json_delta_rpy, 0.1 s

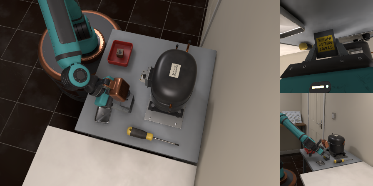R 646 -237 39, 71 30 -64, -39 92 0, 55. Camera 876 -419 864, -24 27 -93, 79 61 -3

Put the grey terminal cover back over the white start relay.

{"arm": {"position": {"x": 0.6, "y": 0.1, "z": 9.6}, "rotation": {"roll": 0.1, "pitch": 0.1, "yaw": 0.0}, "grip": 0.41}}
